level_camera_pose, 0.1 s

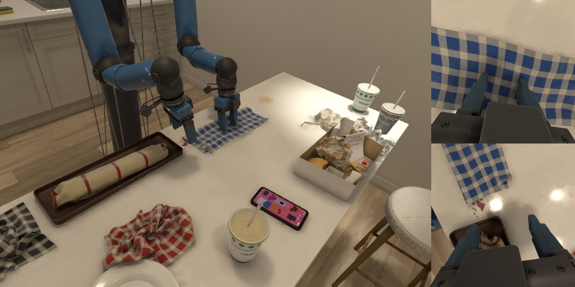R -52 532 711, 23 96 14, 60 -2 -80, 80. L 105 621 891, 14 98 -15, -71 -1 -70, 50. Base. Camera 1560, 6 63 78, 100 -9 0
R487633428523596514560498420080 L526655473514598485429499430050 B500500500

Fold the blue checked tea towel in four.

L526656473
